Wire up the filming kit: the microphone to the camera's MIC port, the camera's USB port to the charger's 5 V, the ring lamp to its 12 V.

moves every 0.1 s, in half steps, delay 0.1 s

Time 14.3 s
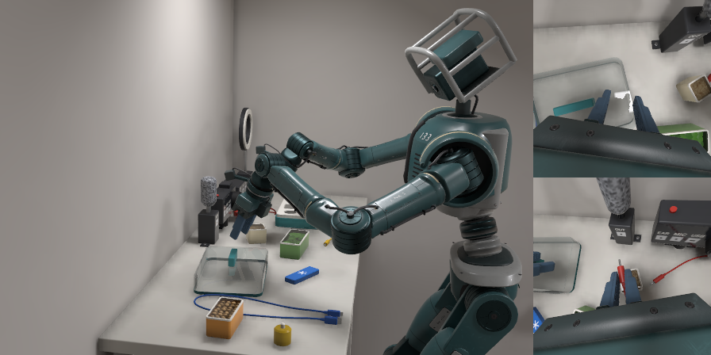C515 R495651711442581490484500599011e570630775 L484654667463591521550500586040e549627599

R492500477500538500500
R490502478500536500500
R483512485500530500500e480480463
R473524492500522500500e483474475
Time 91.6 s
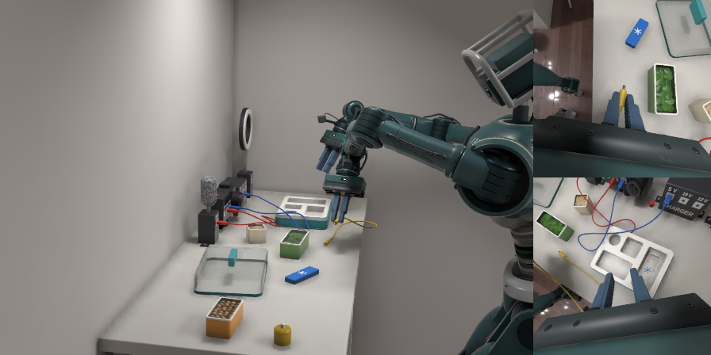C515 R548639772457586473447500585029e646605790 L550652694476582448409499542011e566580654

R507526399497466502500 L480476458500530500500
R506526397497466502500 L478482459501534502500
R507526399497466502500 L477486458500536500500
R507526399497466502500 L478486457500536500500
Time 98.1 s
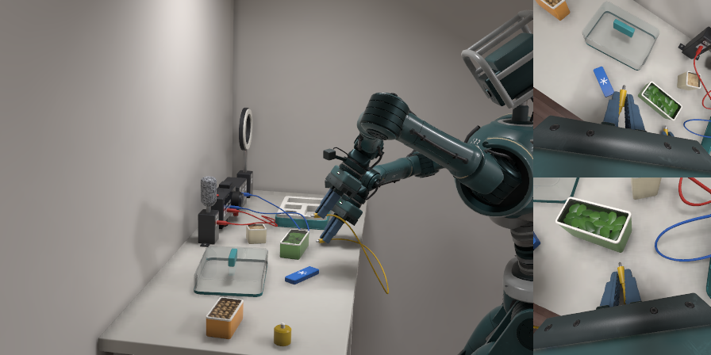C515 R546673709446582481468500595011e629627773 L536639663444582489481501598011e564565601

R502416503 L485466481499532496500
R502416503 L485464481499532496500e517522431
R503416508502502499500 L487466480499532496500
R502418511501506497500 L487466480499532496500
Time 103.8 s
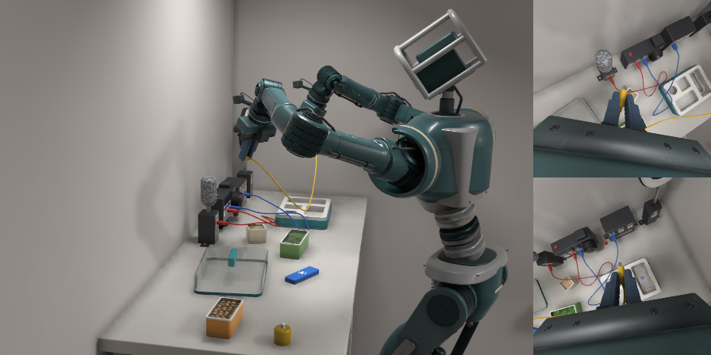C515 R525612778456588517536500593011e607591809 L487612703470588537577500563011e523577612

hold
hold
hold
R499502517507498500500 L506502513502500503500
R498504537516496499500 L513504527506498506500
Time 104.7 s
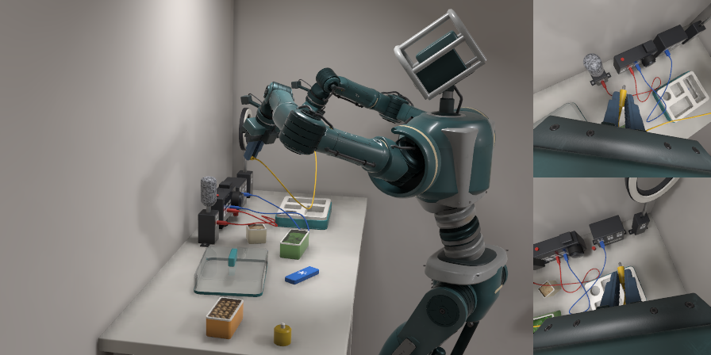C515 R524613789456585528531484594011e610590810 L491613712464584541576500565011e521576616

R495506583534490497500 L531510561515494512500e489478538
R495506583535490498500 L531510561513496513500e489474545
R494508581535490498500 L529510562512496511500e488476551
R493512579534490497500 L527516562511496509500e485482558
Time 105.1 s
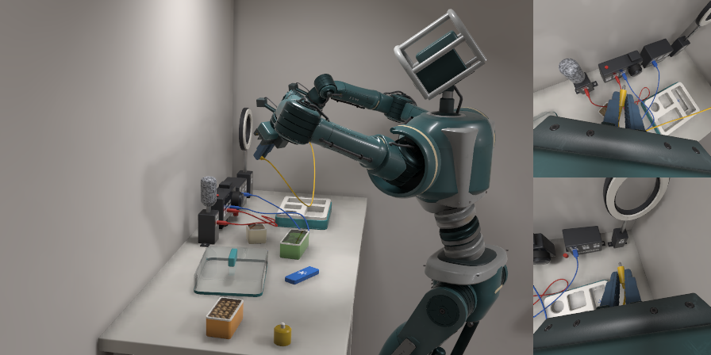C515 R523614807455577545523461589011e614590813 L497615725455576548573501568011e519571624

R489520570529492497500 L521522561510496508500e485488560
R488530561525492498500 L517528558510498508500e484494563
R484546549519494499500 L512536557508498504500e485500565
R482558538514496500500 L509544557505498504500
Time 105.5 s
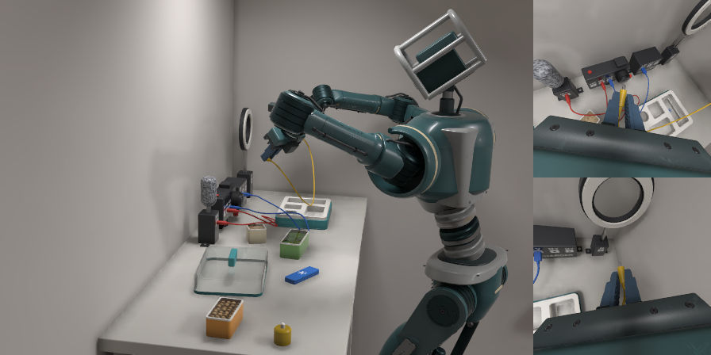C515 R521619822454567558516442580011e617592815 L502619737449569552572500570011e516569637

R480572528509498499500 L503550555
R476580518506498498500 L500554555
R473590510 L499558553
R472594504 L499560553
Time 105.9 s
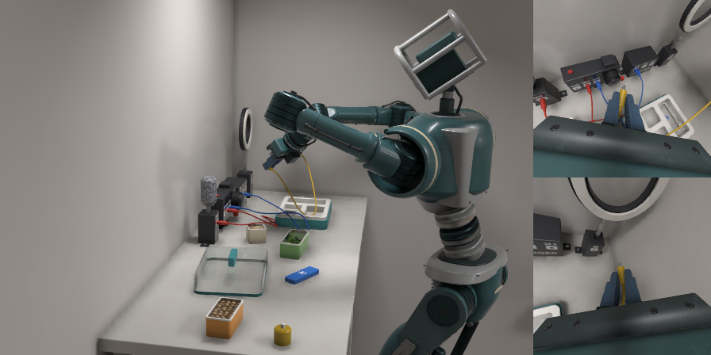C515 R517633828453563562514436576011e616599815 L503629749448567552571500570011e513571651

R472594504 L498560554e493526562
R470588505 L498558554e497528564
R464576507 L500558555e499534563
R459560508 L499556553502500499500e502540561
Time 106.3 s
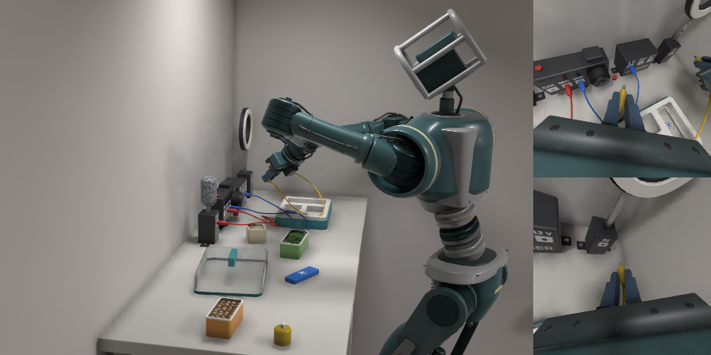C515 R511652829453563562514436575011e610608811 L502641760448567552571500570011e511577665

R463540505 L500548543e503534548
R473524503 L498534530
R487510502 L500516514
R496504501
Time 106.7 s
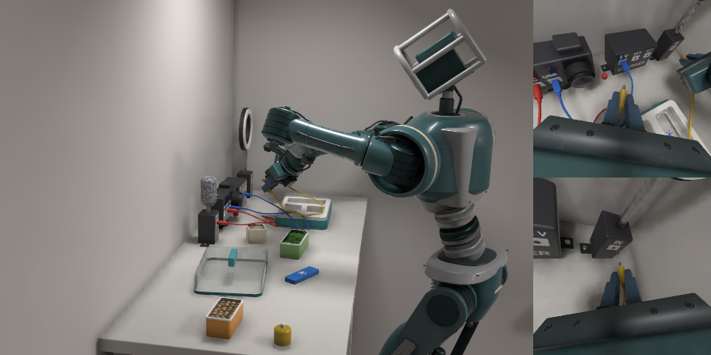C515 R504661830453563562514436575011e604613806 L502651769448567553571500570011e512584675

hold
L500500500
hold
hold
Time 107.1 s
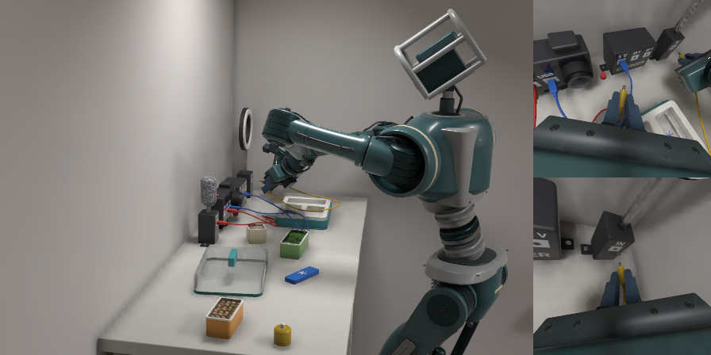C515 R503662830452563562514436575011e603614805 L502652770448567553571500570011e512585676

hold
R502498499
hold
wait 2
R491500501
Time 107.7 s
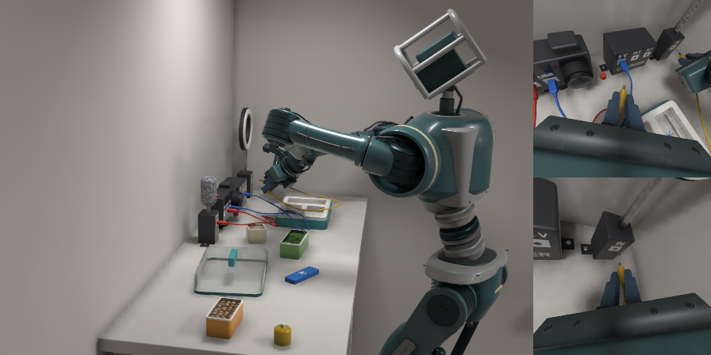C515 R503662830452563562514436575011e603613806 L502652770448567553571500570011e512585676

R481500501
R476500499
R477502498
R486502500
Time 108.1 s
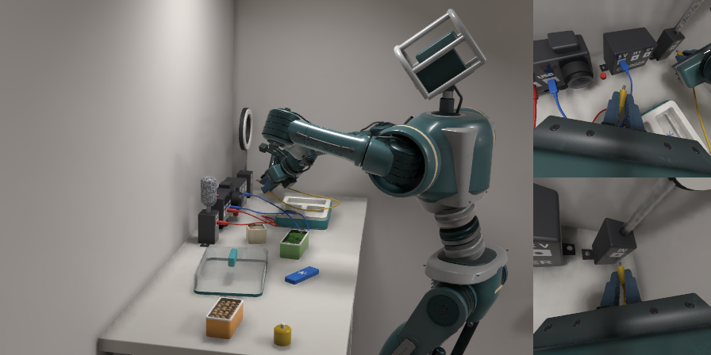C515 R500662830453563562514436575011e600614803 L502652770448567553571500570011e512585676

hold
hold
hold
R496498501
R493500500
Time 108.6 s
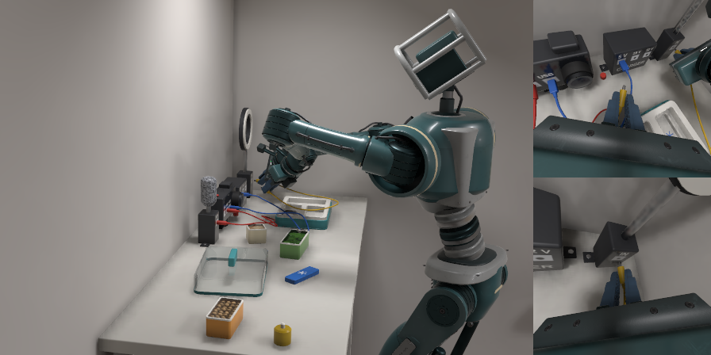C515 R499662830452563562514436575011e599614802 L502652770448567553571500570011e512585676

R488500501
R489500502
R487498502
R487498502
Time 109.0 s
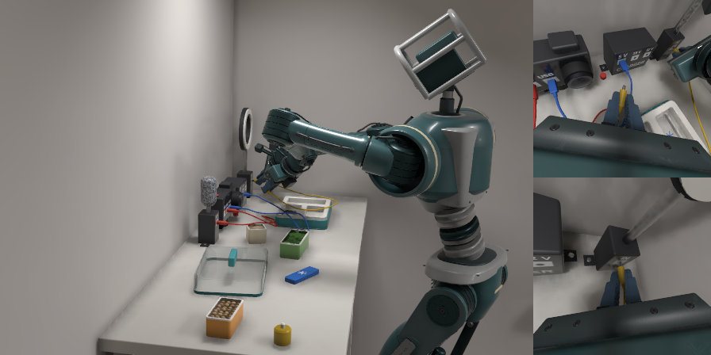C515 R497662831453563562513436576011e597614800 L502652770448567553571500570011e512585676

R488498501
R491498501
hold
hold
R487498502
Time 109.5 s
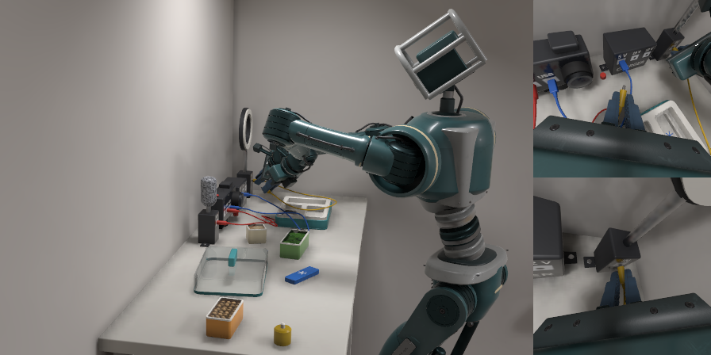C515 R496662831453563562513436575011e595614798 L502652770448567553571500570011e512585676

R481498503
R476498504
R476498504
hold
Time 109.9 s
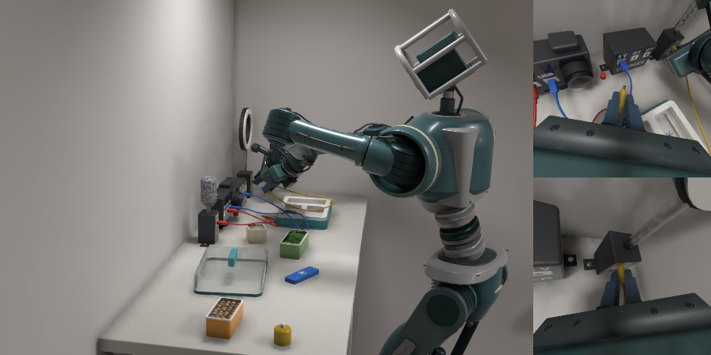C515 R494662831455564562513436576011e593614796 L502652770448567553571500570011e512585676

hold
R491498501
R499496498
R501496497
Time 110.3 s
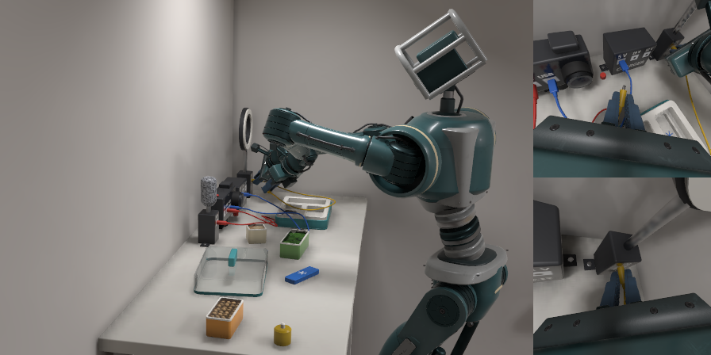C515 R494662831454563562513436576011e593614796 L502652770448567553571500570011e512585676

hold
hold
R499498498501500502512
hold
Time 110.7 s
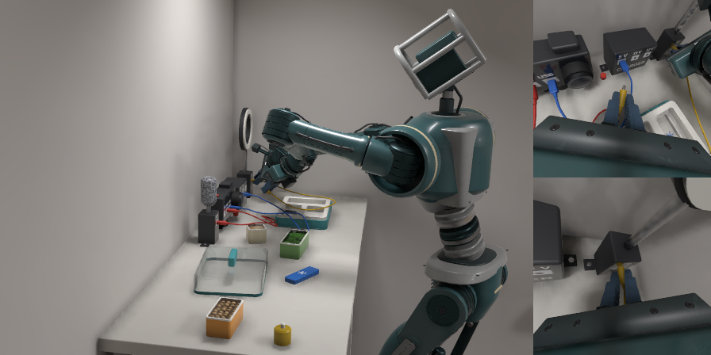C515 R494662831453563562513436575011e594614797 L502652770448567553571500570011e512585676

hold
hold
hold
hold
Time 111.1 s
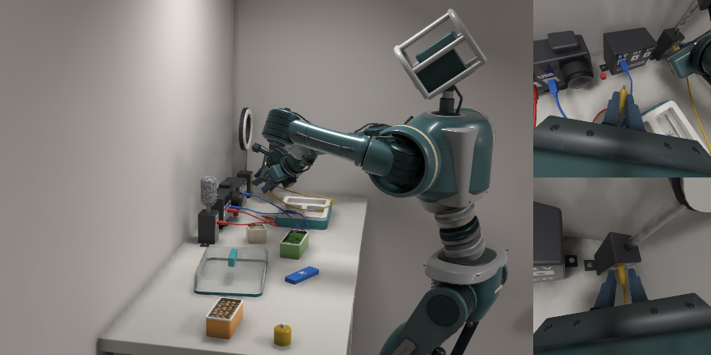C515 R494662831452562562514435575023e595614797 L502652770448567553571500570011e512585676

R502500499
R509492492
R515480483
R519456468497500499500
R519438456496500501500
